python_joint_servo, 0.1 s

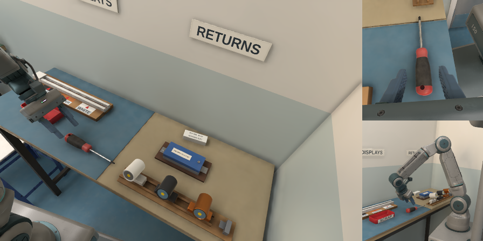R joints -1 20 36 120 -37 81 -22, 382 78 898, -11 -64 -76, -98 18 -1, 50. Torso joints 393. Camera 65 -336 1433, 67 10 -73, 27 -96 12
arm.servo_j([-0.020, 0.342, 0.635, 2.101, -0.645, 1.413, -0.380])
arm.gripper.move(0.050)
torso.move(0.393)

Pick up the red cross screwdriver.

arm.servo_j([-0.026, 0.399, 0.608, 2.148, -0.692, 1.338, -0.317])
